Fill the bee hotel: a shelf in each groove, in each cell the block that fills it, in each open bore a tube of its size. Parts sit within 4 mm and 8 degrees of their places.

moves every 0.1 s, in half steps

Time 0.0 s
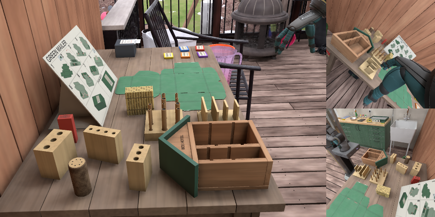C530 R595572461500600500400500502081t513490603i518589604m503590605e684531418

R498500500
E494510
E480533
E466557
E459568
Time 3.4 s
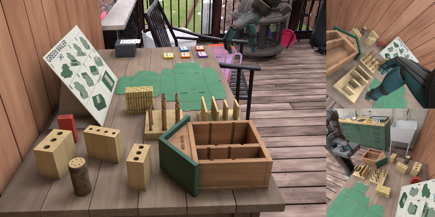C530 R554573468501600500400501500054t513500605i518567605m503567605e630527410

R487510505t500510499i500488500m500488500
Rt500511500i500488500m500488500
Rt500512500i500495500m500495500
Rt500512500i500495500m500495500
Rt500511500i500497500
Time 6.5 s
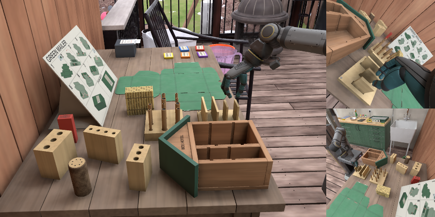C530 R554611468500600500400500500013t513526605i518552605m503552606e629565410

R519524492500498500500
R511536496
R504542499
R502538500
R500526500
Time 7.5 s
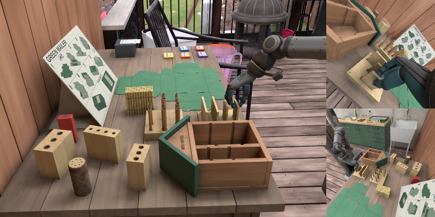C530 R557619467500600500400500499008t513529605i518551606m503549606e632564410

Rt500506499i500493499m500494499
Rt500501499i500493499m500499499
Rt500504499i500498499m500498499
Rt501510497i499496498m500496498
Rt502516495i499494497m500495498
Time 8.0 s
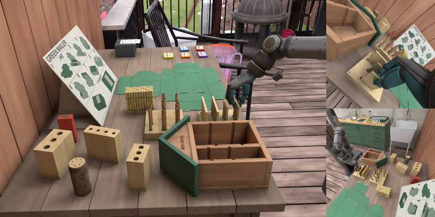C530 R556619467500600500400500499004t513530605i518546606m503547606e632564410

Rt502516494i499492496m501494497
hold
Ri500491497
Rt501514495
hold
hold
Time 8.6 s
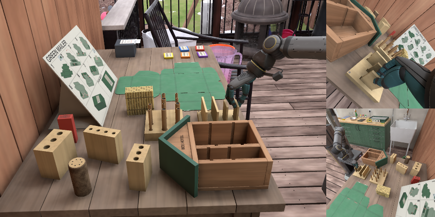C530 R556619467500600500400500499002t513532605i518547606m504546606e632564410

R500472500
R503446495
R516428477
R532432455
R544446432498500498500e651486566
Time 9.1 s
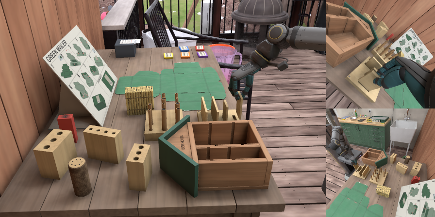C530 R559609463500600500400500499002t513532605i518546606m504546606e641562411

R546458422e654502578
R544458410500500500500
R539456395
R529460378
R511466369
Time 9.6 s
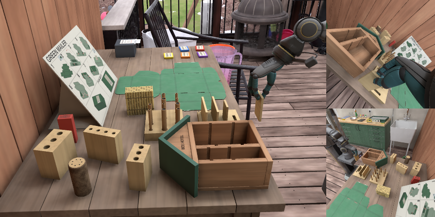C530 R568600442500600500400500499002t513532605i518546606m504546606e668563421

R489472370
R463476373
R440480379
R419486389500500500500
R405490400
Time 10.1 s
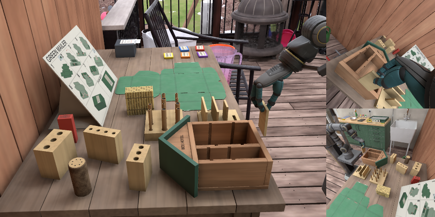C530 R560594414500600500400500499002t513532605i518546606m504546606e662561416

R395496410
R396502424
R412510444
R436514466
R464510484
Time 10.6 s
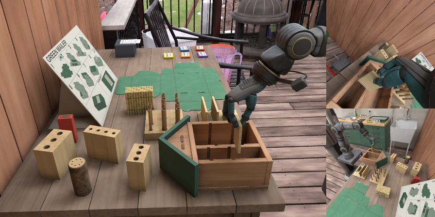C530 R540595399501600501400501499002t513532605i518546606m504546606e643561407

R485504495
hold
hold
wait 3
R499498504
hold
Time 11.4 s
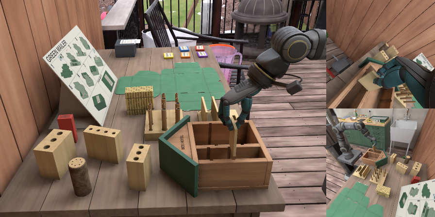C530 R538596398500600500400500499002t513532605i518546606m504546606e641562406

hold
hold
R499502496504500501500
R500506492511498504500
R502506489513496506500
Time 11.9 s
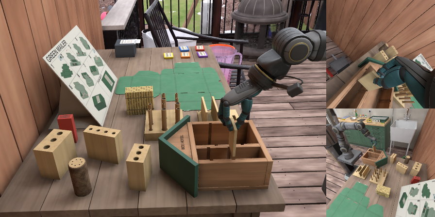C530 R538596398499600503400499499002t513532605i518546606m504546606e641562406

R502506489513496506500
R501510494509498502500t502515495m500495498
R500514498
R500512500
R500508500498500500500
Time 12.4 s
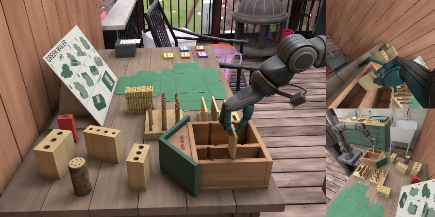C530 R538598396497600509400497497002t513532605i518547606m504547606e643561406

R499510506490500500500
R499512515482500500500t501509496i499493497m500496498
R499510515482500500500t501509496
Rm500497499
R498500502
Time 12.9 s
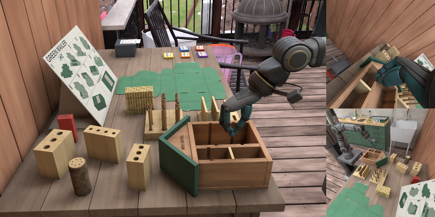C530 R538600398497600499400497497000t513538603i518544605m504542604e643561407

hold
Rt501506498i499495498m500499499
R498504502t500499500i500499499m500501500
R498526502i500499500
R501554504i500499500
R501576504502500500500
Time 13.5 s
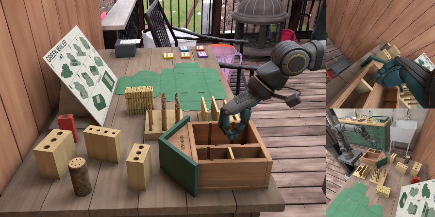C530 R538604398497600499400497497000t513536603i518545605m504543604e643561407

R501582504t500502500i500498499
R498570502
R500550502
R500528502t500499500i500501500m500502501
Rt500493501i500505501m500506501
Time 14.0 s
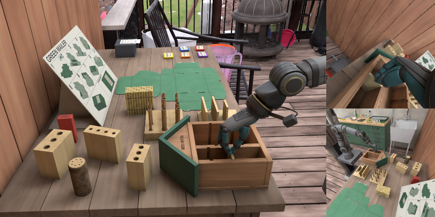C530 R538614398496600500400496497000t513537604i518545605m504544604e643561407

Rt500490501i500507500m500508501
Rt500487502m500508501
Rt500485503
Rm500502500
Rt500498500
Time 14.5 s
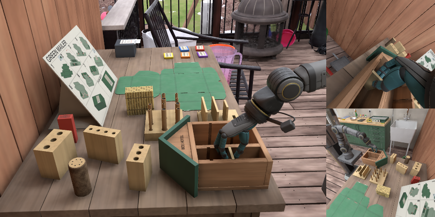C530 R538618398497600500400497497015t512525605i518552605m504553606e643561407

Rt500502500
hold
hold
R498470500
R499446504
R496436519
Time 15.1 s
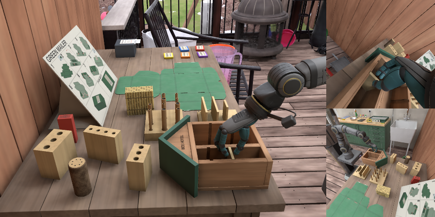C530 R538615398497600500400497497015t512526605i518552605m504553605e643561407

R492448542
R489464578
R486478609500502498500
R491490630
R496498637
